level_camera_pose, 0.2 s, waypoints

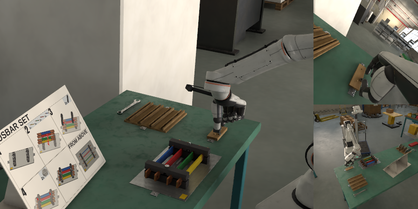R 286 876 1745, 3 100 5, 46 -6 88, 9, tips 24 45 155, 25 88 157, 9 62 105, -14 57 94, -30 55 85. Base. Camera 1772, 2 41 91, 100 -4 0
R571719686503600505546494588009t500500500i500500500m500500500r500500500l500500500 B500500500

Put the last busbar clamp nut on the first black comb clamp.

R571722686503600506547493588008
